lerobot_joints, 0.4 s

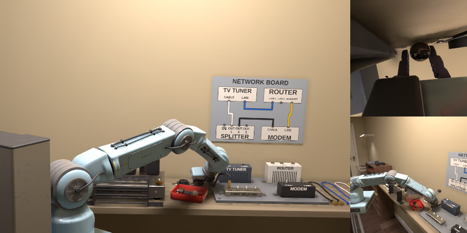R joints 21 73 17 51 28 49 76, 827 -77 20, 51 52 -68, -71 70 1, 35. Torso joints 551. Base. Camera -660 -702 546, 88 46 -15, 47 -88 3
{"j1.pos": 21.2, "j2.pos": 72.7, "j3.pos": 16.7, "j4.pos": 50.8, "j5.pos": 27.6, "j6.pos": 48.9, "j7.pos": 75.8, "grip.pos": 49, "t1.pos": 551.3, "forward.pos": 0.0, "left.pos": 0.0, "turn_left.pos": 0.0}

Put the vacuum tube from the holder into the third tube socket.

{"j1.pos": 21.8, "j2.pos": 68.8, "j3.pos": 15.7, "j4.pos": 52.4, "j5.pos": 26.8, "j6.pos": 51.5, "j7.pos": 76.7, "grip.pos": 49, "t1.pos": 551.2, "forward.pos": -0.1, "left.pos": 0.1, "turn_left.pos": 0.0}
